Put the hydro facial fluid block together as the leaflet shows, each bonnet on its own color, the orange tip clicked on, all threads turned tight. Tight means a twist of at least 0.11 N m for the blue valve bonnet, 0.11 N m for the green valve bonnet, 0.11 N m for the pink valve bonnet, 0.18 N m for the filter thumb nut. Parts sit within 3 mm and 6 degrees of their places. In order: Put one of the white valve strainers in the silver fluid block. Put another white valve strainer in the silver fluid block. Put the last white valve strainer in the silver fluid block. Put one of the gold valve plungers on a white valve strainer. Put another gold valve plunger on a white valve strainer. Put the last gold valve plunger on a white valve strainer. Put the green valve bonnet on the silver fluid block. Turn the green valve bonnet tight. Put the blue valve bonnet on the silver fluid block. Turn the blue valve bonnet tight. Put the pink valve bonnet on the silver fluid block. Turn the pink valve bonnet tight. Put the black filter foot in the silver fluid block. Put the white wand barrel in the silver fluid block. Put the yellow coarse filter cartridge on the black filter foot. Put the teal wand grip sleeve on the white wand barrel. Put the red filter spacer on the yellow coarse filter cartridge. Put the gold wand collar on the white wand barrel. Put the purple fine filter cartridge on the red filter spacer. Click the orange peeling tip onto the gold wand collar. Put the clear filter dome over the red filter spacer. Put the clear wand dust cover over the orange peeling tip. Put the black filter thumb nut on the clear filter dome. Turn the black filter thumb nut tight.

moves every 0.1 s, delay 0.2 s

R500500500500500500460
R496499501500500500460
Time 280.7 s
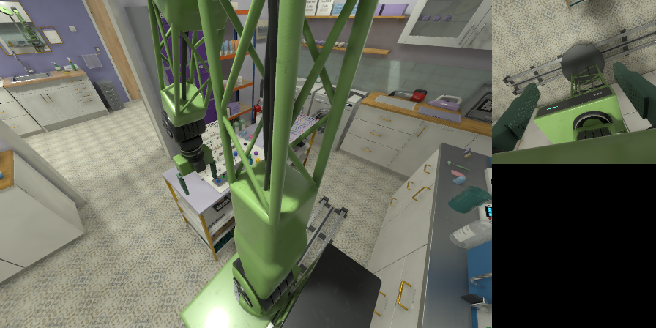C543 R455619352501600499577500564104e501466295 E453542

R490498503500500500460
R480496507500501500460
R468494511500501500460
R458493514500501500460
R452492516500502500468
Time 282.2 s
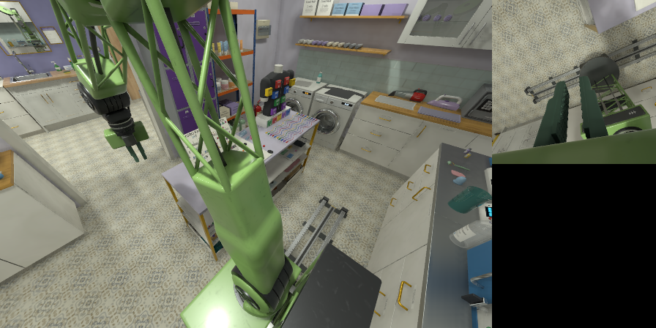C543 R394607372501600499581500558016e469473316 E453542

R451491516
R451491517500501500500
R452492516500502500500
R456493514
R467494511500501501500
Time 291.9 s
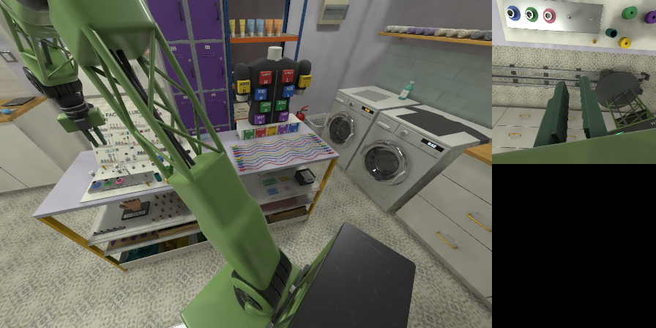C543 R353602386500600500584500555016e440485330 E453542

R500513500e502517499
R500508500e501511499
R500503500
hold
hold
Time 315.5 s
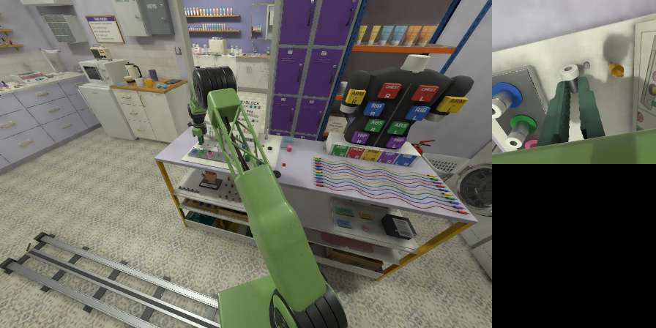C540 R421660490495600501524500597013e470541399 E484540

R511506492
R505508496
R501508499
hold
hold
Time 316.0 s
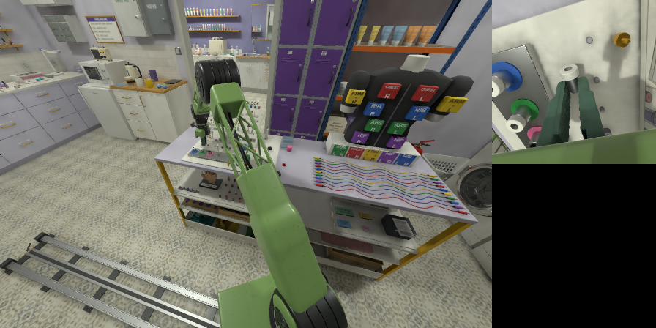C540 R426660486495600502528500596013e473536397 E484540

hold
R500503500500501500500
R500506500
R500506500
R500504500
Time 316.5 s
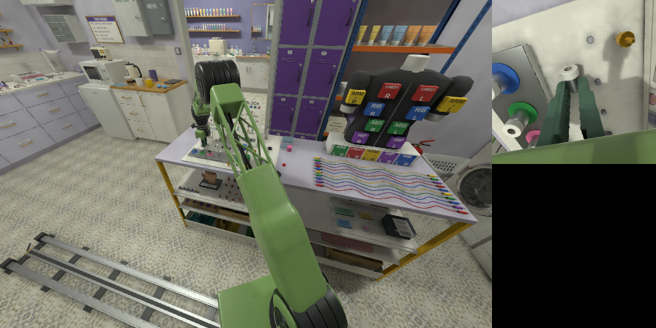C540 R426662486495600502529500596013e473537397 E484540

R500502500
R500501500500500501511
hold
hold
hold
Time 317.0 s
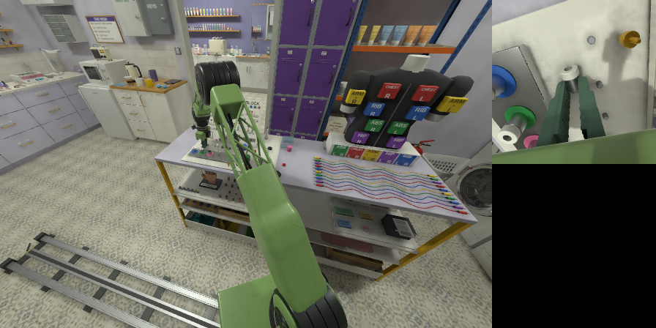C540 R426664486494600501529500596017e473538398 E484540

R500499500
R500494500
R500488500500500499500
R500485500500500498500
R500486500498500495509
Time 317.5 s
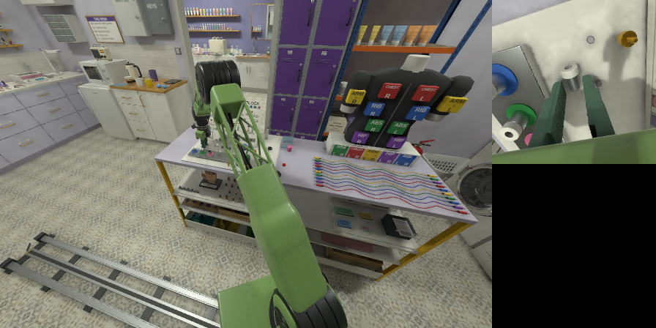C540 R426662486494600502529500596024e473537397 E484540

R500488500496500487500
R500490500494500478500
R500492500492500473500
R500492501491500471500
R500493501491500469500
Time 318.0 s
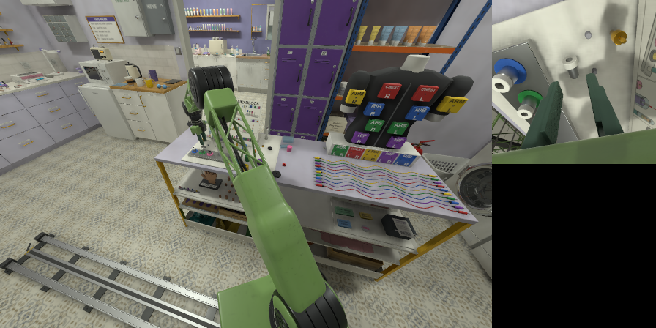C540 R426655486518598494528500596033e467541397 E484540

R500492500492499468500
R500493500493499472500
R500495499493500477500
R500500500495500484500
R499507500498500492500
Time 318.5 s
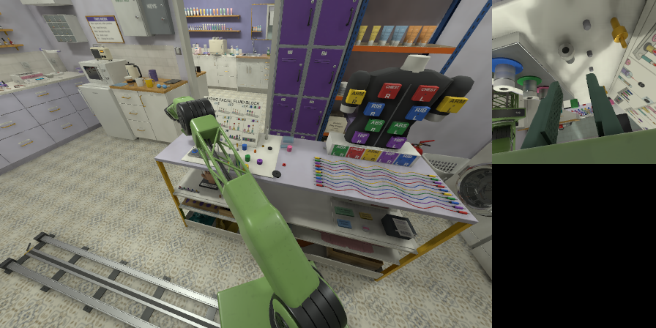C540 R426650486565574481528500596033e448570405 E484540

R500506500
hold
hold
hold
R500501500
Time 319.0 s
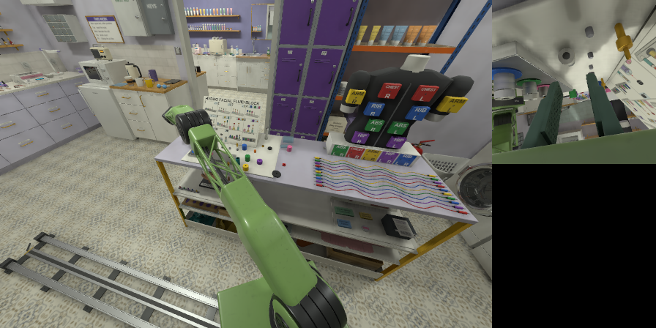C540 R426652486572566479528500596033e443581407 E484540

R499504500
R498508500500501500500
R498515500
R499519501
R499516500
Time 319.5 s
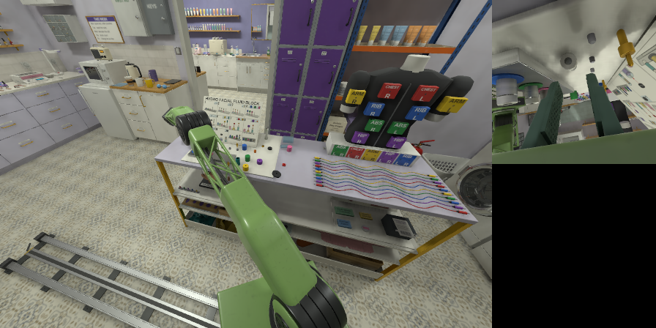C540 R425655486572566478529500596033e443583407 E484540

R500511500
R500505500
R500502500500500500484
hold
hold
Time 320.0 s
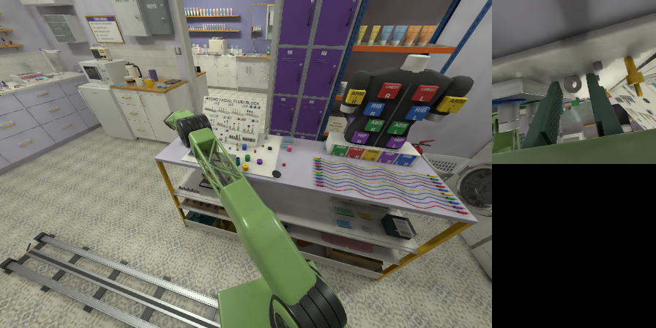C540 R425661486572566478529500596033e442587408 E484540

hold
R500499500
R500493500
R501486500
R503480497
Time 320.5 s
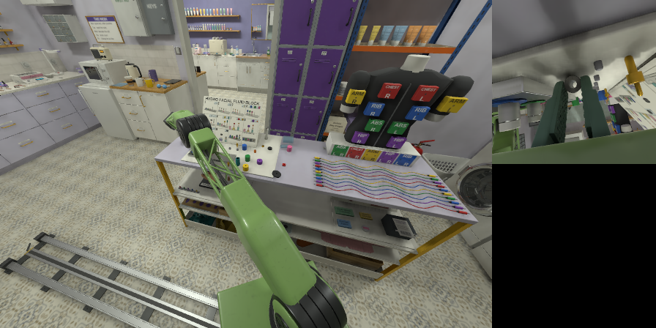C540 R425661486572566478529500596019e442587408 E484540

R504478494501502502500
R503484491504508508500
R502492490507514513500
R502497487510518518500
R503497483512521522500
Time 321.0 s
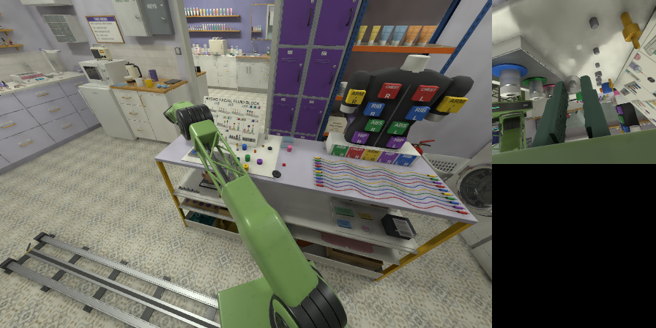C540 R427652483565572476537498593019e445576406 E484540

R505494482514523522500
R504496484514522521500
R504495485515521520500
R506493487518522518500
R507492488520522516500
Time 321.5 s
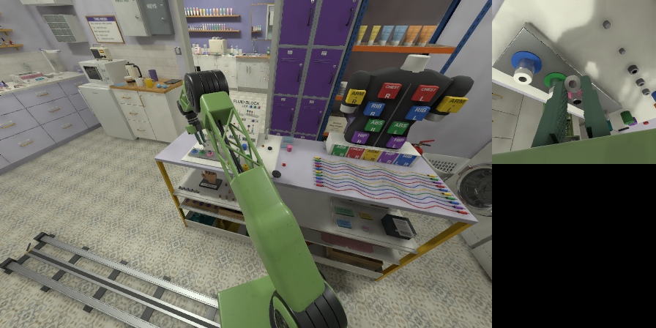C540 R429650475523595479571498571019e463544397 E484540

R508492489521522513500
R509491489522521511500
R508492491520518508500
R507493494516515505500
R507496496514513503500
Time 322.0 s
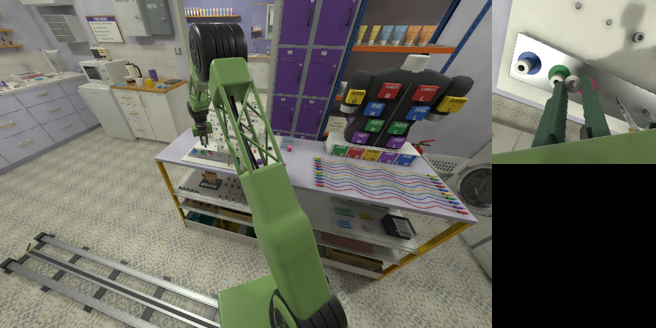C540 R433646468497599515594498535019e478516379 E484540

R507495496513511502500
R505495497510509502500
R502498499508508502500
R502498499508507502500
R503498498508507502500
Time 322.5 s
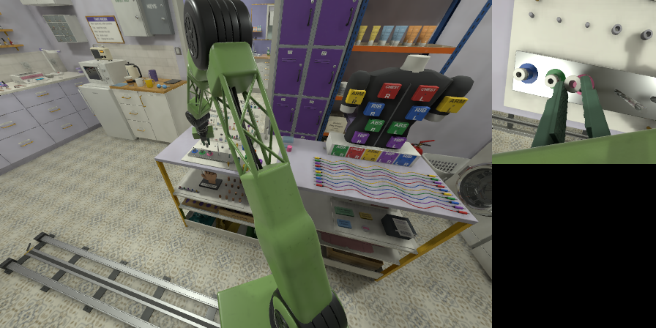C540 R437643466497592539599498513019e481506368 E484540

R504499499508507501500
R505502497507507501500
R505505494505505501500
R504509495503503501500
R502513497
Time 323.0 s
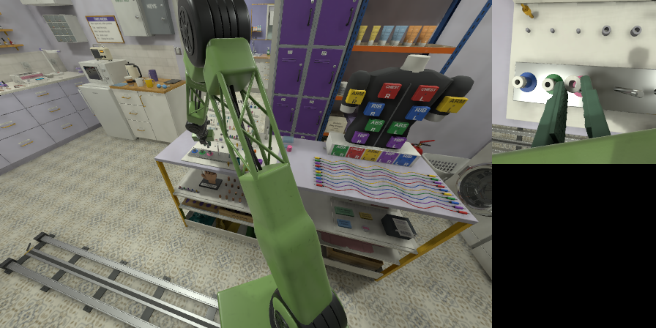C540 R439644464500586551600499500019e479504364 E484540

R501510499
hold
hold
hold
R500502500
R500504501
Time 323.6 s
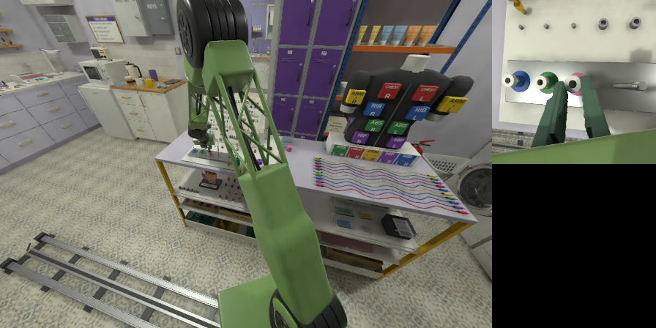C540 R440647463501585553600500498019e478505365 E484540

R500505500
R500504499
R500502500
R501501501
hold
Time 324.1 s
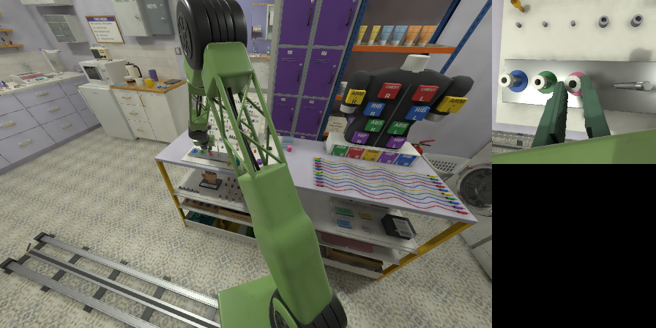C540 R440649463501585553600500498019e478506366 E484540

R500501501
R499502501
R499502500
R499503500
R500504500
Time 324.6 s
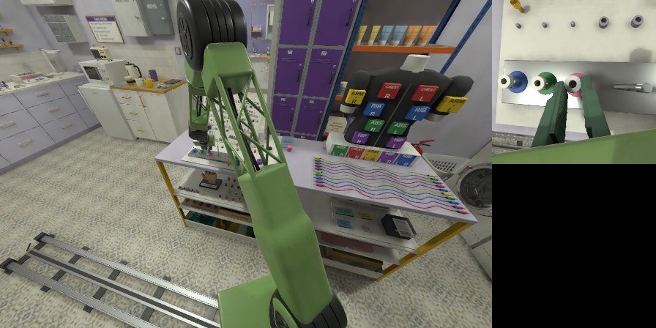C540 R440649464501585553600500498019e478506367 E484540

hold
hold
R500498499
R500494499
R500493500
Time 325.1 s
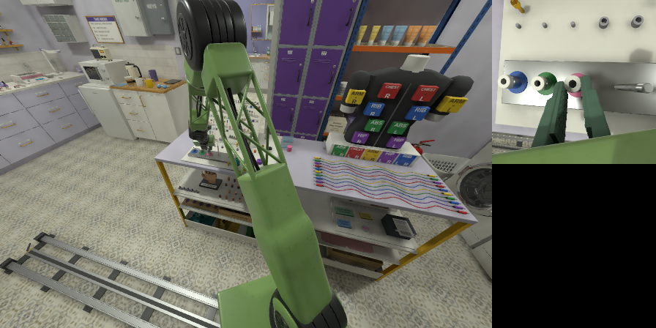C540 R440649464501585553600500498019e477507367 E484540

hold
hold
hold
R500502500502500501500
R500504500504500502500
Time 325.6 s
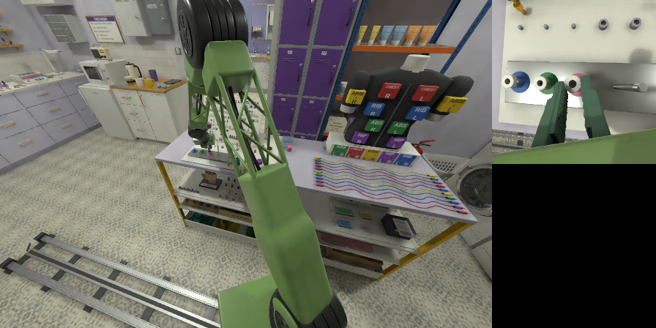C540 R440648464501585553600500498019e478506366 E484540

R500505500
R500503501
R500502501
R499501500
hold
